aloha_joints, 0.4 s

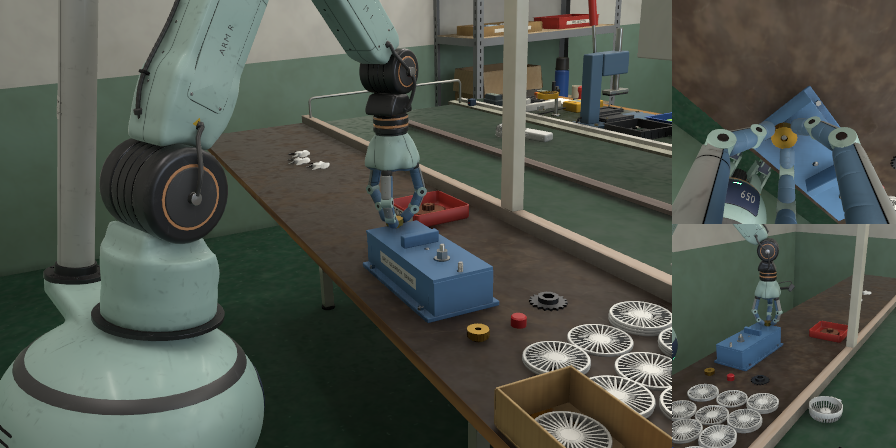R joints -11 13 116 -3 41 98, 395 82 87, 0 0 -100, 10 -99 0, 26, tips 0 -21 147, 20 6 146, -16 14 146. Torso joints 155. Camera -306 -776 466, 53 78 -33, 82 -58 -7
[-0.197, 0.226, 2.017, -0.055, 0.708, 1.705, 0.18, 0.000, -0.021, 0.147, 0.020, 0.006, 0.146, -0.016, 0.014, 0.146, 0.155]

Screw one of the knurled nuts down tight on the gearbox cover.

[-0.155, 0.155, 2.031, -0.041, 0.762, 1.495, 0.25, 0.000, -0.026, 0.147, 0.023, 0.012, 0.146, -0.022, 0.015, 0.146, 0.155]
